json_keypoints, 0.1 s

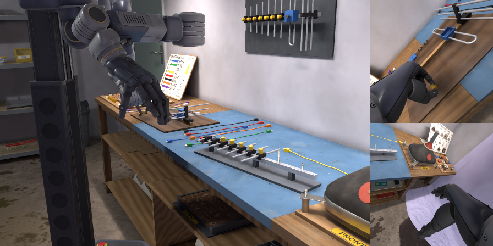R 291 -459 264, 0 0 -100, 94 -34 0, 96, tips 15 -12 123, 21 106 124, 4 106 125, -13 107 122, -28 104 102. L 71 594 43, 4 2 -100, -95 -31 -5, 2, tips 15 -33 124, 16 -57 125, 6 -44 69, -10 -40 61, -21 -40 55. Base. Camera 464 -1270 452, -9 97 -24, 100 9 -4
{"right": {"points": [291.5, -459.5, 384.2, 236.5, -439.5, 264.4, 345.6, -478.8, 264.0], "thumb": [15.0, -12.0, 123.1], "index": [21.1, 105.7, 124.2], "middle": [4.0, 106.3, 125.3], "ring": [-12.5, 106.7, 121.6], "little": [-28.1, 104.4, 102.2]}, "left": {"points": [65.8, 591.4, 163.0, 60.3, 590.1, 42.6, 81.6, 597.1, 43.6], "thumb": [15.0, -32.8, 124.2], "index": [16.0, -56.8, 125.0], "middle": [6.3, -43.6, 68.7], "ring": [-9.9, -40.2, 61.0], "little": [-20.8, -39.7, 55.2]}, "base": [0.0, 0.0, 0.000]}

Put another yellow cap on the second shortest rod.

{"right": {"points": [291.3, -459.7, 384.2, 236.3, -439.7, 264.4, 345.5, -479.0, 263.9]}, "left": {"points": [65.6, 591.9, 173.6, 61.3, 590.8, 53.2, 80.3, 597.1, 54.2], "thumb": [16.0, -44.2, 121.1], "index": [17.7, -46.7, 121.3], "middle": [6.3, -43.6, 66.6], "ring": [-9.9, -40.2, 58.7], "little": [-20.9, -39.7, 53.6]}}
